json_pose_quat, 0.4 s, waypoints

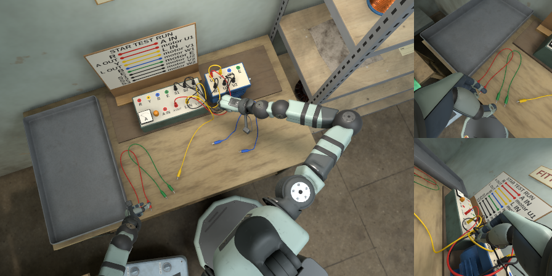R 478 -331 1002, 36 13 -92, 87 31 38, 0, tips 10 37 105, 15 42 105, 6 38 53, -8 36 47. L 429 151 1011, -7 -75 -65, -57 -51 65, 17, tips 13 -19 104, 13 -60 105, 5 -37 62, -8 -34 56. Base. Camera 220 25 2268, 16 -17 -97, -74 -68 0
{"right": {"position": [0.478, -0.331, 1.002], "rotation": [0.113, 0.567, 0.800, 0.159], "gripper": 0.000, "thumb": [0.010, 0.037, 0.105], "index": [0.015, 0.042, 0.105], "middle": [0.006, 0.038, 0.053], "ring": [-0.008, 0.036, 0.047]}, "left": {"position": [0.429, 0.151, 1.011], "rotation": [0.405, 0.864, -0.283, 0.094], "gripper": 0.017, "thumb": [0.013, -0.019, 0.104], "index": [0.013, -0.060, 0.105], "middle": [0.005, -0.037, 0.062], "ring": [-0.008, -0.034, 0.056]}, "base": [0.000, 0.000, 0.000]}

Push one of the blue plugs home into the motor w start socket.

{"right": {"position": [0.482, -0.318, 0.997], "rotation": [0.127, 0.541, 0.809, 0.194], "thumb": [0.014, 0.054, 0.099], "index": [0.017, 0.026, 0.097]}, "left": {"position": [0.429, 0.152, 1.012], "index": [0.013, -0.061, 0.105], "ring": [-0.008, -0.034, 0.055]}, "base": [0.000, 0.000, 0.001]}
